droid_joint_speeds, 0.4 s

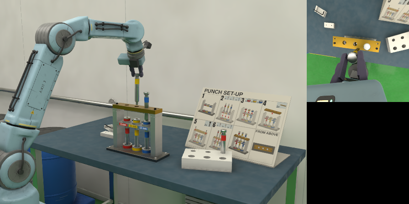R joints 9 19 1 73 -6 73 131, 640 -35 356, 46 17 -87, 30 -95 -2, 24. Torso joints 377. Base. Camera -463 -901 497, 80 58 -18, 59 -81 0

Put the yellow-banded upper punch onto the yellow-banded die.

[-0.08, 0.13, 0.01, -0.16, -0.04, 0.04, 0.02, 1.00, 0.000, 0.000, 0.000, 0.000]
